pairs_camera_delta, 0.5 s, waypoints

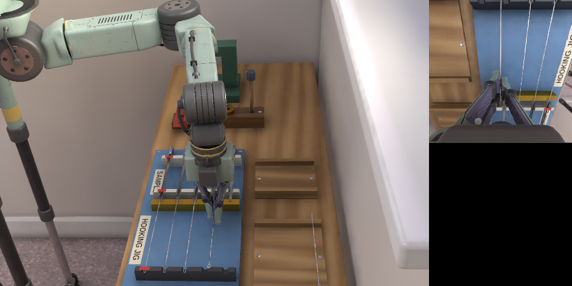R 0 130 1084, 6 81 59, -100 1 10, 0. Camera 785, -6 -81 -59

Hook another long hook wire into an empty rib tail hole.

position x=-7 y=+2 z=+2 rotation rx=+0.0 ry=+0.0 rz=+0.0
